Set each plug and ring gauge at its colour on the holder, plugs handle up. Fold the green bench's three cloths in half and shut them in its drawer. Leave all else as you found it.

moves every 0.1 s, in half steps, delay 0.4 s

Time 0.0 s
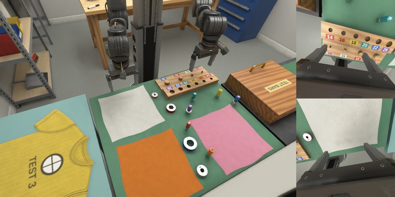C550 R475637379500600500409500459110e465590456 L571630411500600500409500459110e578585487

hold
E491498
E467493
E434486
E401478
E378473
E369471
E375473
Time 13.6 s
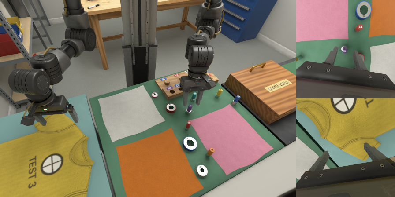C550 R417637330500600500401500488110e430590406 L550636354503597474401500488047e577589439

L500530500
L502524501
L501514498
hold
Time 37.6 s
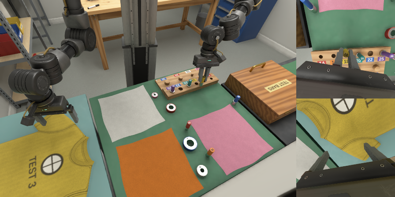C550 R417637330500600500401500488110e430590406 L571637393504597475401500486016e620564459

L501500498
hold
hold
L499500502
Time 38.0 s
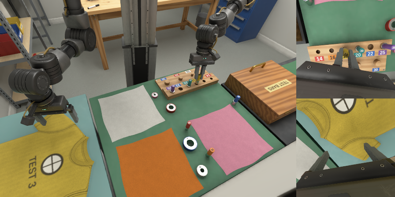C550 R417637330500600500401500488110e430590406 L568638398503597474401500488016e618563466

L497502501
hold
L500504500
L500506500
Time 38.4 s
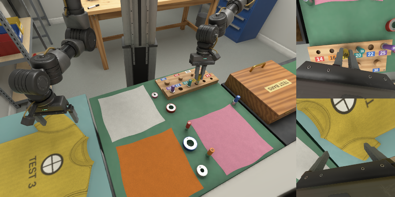C550 R417637330500600500401500488110e430590406 L568638397504597474401500488016e618563466

L500506500
L500506500
L500508500
L500510500
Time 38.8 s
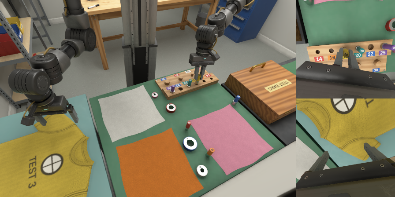C550 R417637330500600500401500488110e430590406 L568638397504597474401500488016e618564466

L500510500
L500510500
L500508500
L500504500
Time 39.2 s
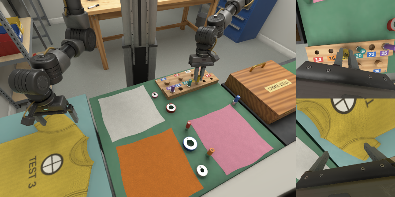C550 R417637330500600500401500488110e430590406 L568640397503596474401500488016e617564466

L500502500
hold
hold
L500500500500500500518
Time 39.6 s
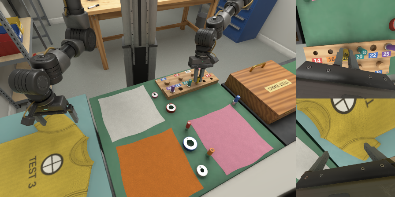C550 R417637330500600500401500488110e430590406 L568642397504596474401500488016e616565466

hold
hold
hold
hold
hold
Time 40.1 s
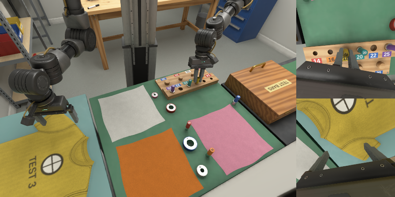C550 R417637330500600500401500488110e430590406 L568643397504596474401500488027e616565466

L500486500
L501470498
L501456496e522486486
L504454491e544482453
L516468484500498500500e558478414
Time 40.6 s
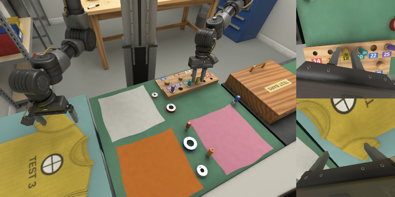C550 R417637330500600500401500488110e430590406 L568642397504596474401500488034e616565466

L533486479500494500500e553480408
L543498479502492501500e538482427
L551502474502492501500e530478448
L557504469502492501500
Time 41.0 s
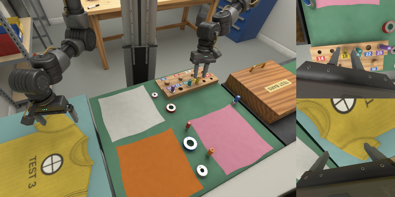C550 R417637330500600500401500488110e430590406 L569633395504596473401501488034e625561457

L562504462502490501500
L562504462502490501500
L562504458502490501500
L562502458500490500500
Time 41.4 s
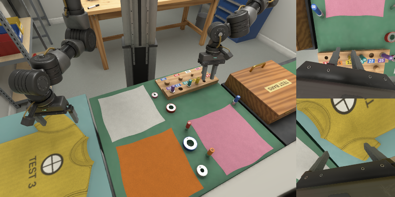C550 R417637330500600500401500488110e430590406 L580632389505596474402500482034e632556446

L560502461500490500500
L560500461500490500500
L560502461500492500500
L561504459500492500500
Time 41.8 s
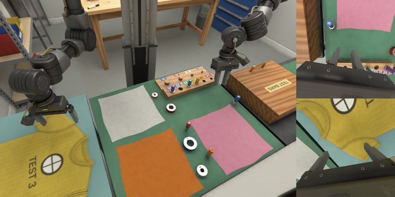C550 R417637330500600500401500488110e430590406 L591633382506597475403500476034e636552442

L549520468500492500500
L533538476
L517546485
L506542492
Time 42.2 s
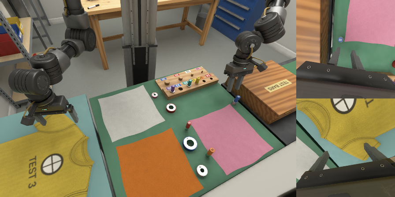C550 R417637330500600500401500488110e430590406 L605634373508597475405500469034e639548438

L499534497
L501524498
L501512498
hold
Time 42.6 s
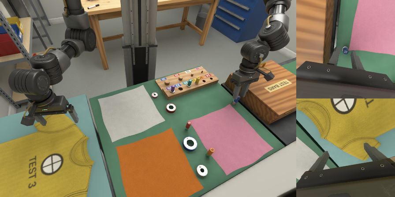C550 R417637330500600500401500488110e430590406 L611642369508597476406499466034e637552437

hold
L500500500501498498494
hold
L500500500500500500500
